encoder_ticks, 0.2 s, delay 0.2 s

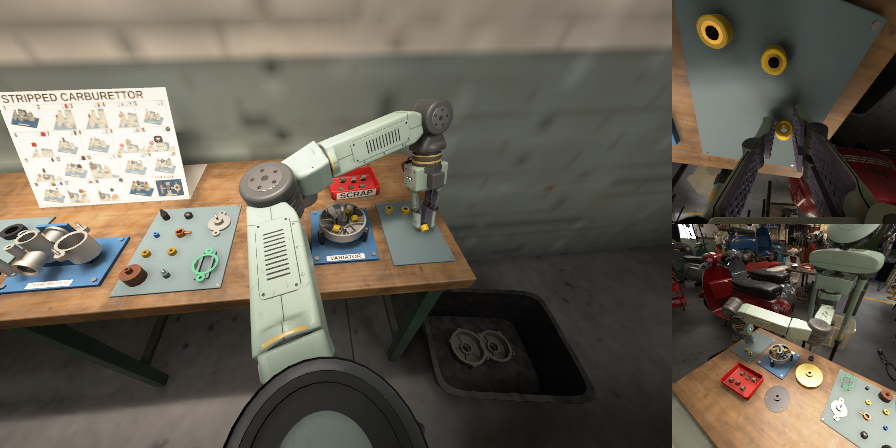R joints -17 94 80 87 68 101 -89, 658 -271 35, -30 -9 -95, 26 -96 0, 19. Torso joints 553. Base. Head -5 46. Camera 236 -7 483, 69 -6 -72, -9 -100 0
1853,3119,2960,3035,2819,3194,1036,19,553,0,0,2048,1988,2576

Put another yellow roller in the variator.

1856,3114,2963,3024,2817,3197,1045,24,553,0,0,2048,1988,2576
